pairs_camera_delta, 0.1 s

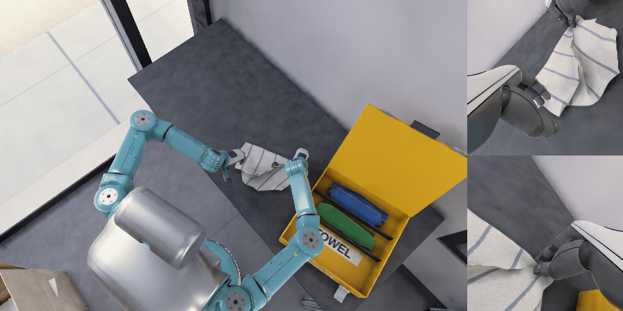R 277 35 1399, 5 39 92, 48 -82 32, 0, tips 15 39 125, 21 51 126, 6 52 126. L 8 44 1360, 0 43 90, -72 63 -30, 40, tips 15 -20 124, 21 -74 125, 4 -75 125. Base. Camera 1339, -4 -39 -92

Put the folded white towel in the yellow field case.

R: position x=+0 y=+0 z=+0 thumb thumb_x=+5 thumb_y=+34 thumb_z=-16 index index_x=-3 index_y=-23 index_z=-11 middle middle_x=-2 middle_y=-12 middle_z=-6 | L: position x=-4 y=-34 z=+5 rotation rx=+1.1 ry=+1.3 rz=-0.6 grip=+1 thumb thumb_x=+0 thumb_y=+0 thumb_z=+0 index index_x=+0 index_y=+0 index_z=+0 middle middle_x=+0 middle_y=+0 middle_z=+0 | base forward=+0 left=+0 turn_left=+0.0
